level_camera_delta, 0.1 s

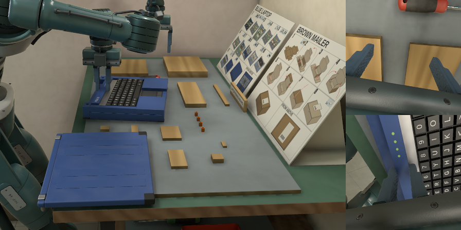R -202 445 1330, 0 100 -1, 100 0 -3, 21. L -55 384 1605, -1 100 0, -100 -1 3, 96. Base. Camera 506, 1 37 93, 100 -3 0

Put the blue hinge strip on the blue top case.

R500500500500500500489 L500500500 B500500500
